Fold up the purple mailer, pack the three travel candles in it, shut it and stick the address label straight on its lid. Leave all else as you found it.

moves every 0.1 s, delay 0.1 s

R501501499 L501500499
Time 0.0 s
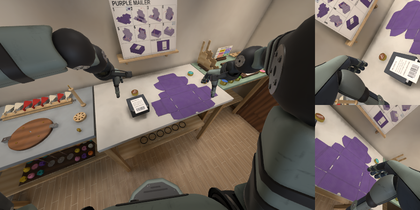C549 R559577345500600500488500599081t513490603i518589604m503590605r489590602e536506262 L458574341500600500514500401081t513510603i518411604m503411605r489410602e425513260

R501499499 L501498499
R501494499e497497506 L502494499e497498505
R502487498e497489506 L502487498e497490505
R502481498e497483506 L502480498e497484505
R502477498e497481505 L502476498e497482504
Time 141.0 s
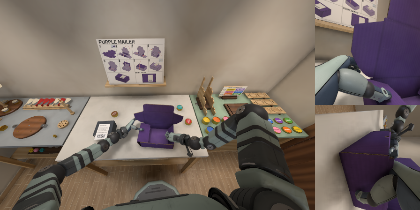C548 R525673332496578562400491505027t513522603i518562605m504560605r490560602e587579308 L473661348590540515504528404071t525499604i517420606m503410605r489410602e399618263

R504505501502503496500t502513497i500490498m500495499r500497500
Rt502513496m500495499
Rt502514496i499490498m500495499r500498500
R503504501501500499500t503515496i499489498m500494499
Rt503516495m500494498 Li501501500
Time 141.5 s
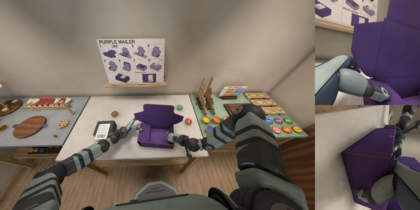C548 R526674332503577564401497509021t512525603i518559605m504557604r490556602e586579309 L473661348591540515504528404071t525499604i517420606m503410605r489410602e400618263

Rt503518494i499488497m500493498r500498500
Rt504519494i499487497m500493498
Rt504520493m500492498
Rt504522492i500486496m500492497r500498500
Rt504523491m500492497 Li500501501
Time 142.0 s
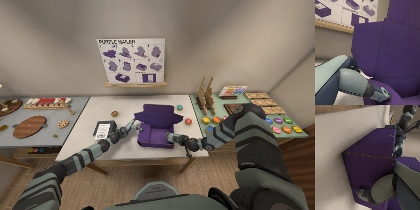C548 R526674332504577563400498510018t512526603i517556605m504555605r490554602e586579309 L473661348591540515504528404071t525499604i518421606m503410605r489410602e400618263

hold
R502503501t505524490i499486496m500492497r500495498
Rt505525489i499486495 Li499501500
Rt505526489i499485495m500491497
Rt506527488m500491496 Li499499499
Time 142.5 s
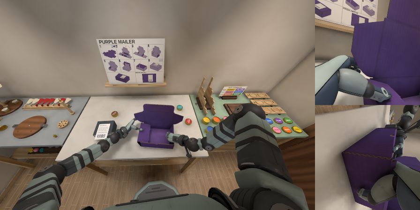C548 R526674332505577563401498510016t512526603i518555605m503554605r490552602e585578309 L473661348591540515504528404071t525499604i518421607m503410605r489410602e400618263

Rt506528487i499485495
Rt506529486i499485494 Li500499500
R502504501t506530486i499484494m501491496 Li501499500
Rt506530485
Li501501500
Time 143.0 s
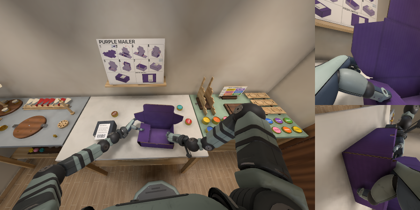C548 R526674332505577563401498510014t512527603i518554605m503553604r489552602e585578309 L473661348591540515504528404071t525499604i517420606m503410605r489410602e400618263

hold
Li500502501
Li500502501
Rt507528487r501496499 Li500501500
Li500499500
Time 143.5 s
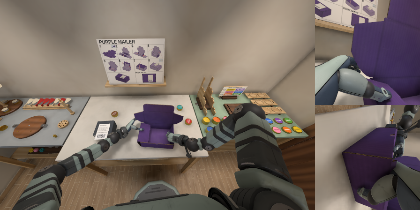C548 R526674332505578563401499510014t512527603i519554605m504553604r489552602e585578309 L473661348591540515504528404071t525499604i517421607m503410605r489410602e400618263

Ri498486495 Li500498499
Rt506527487
R502505501t506526488i498487495m500492496 Li500499499
R502507501
R502510501
R502511501t507527487i500488496 Li500500501
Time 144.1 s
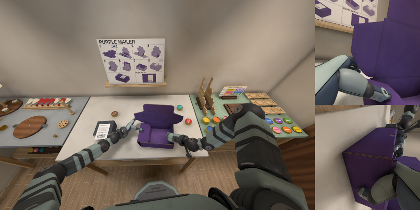C548 R526674332505577563401498511013t511527603i516553604m504552604r490551602e585579310 L473661348590540515504528404072t525499604i517419605m503410605r489410602e400618264

R502512501t505528487i501487496m500494498r500497499 Li500501501
Li501503501
R502512501i500489495
Rt506525489i499491496m500496498r500499499
Rt505524490i499492497 Li500501500
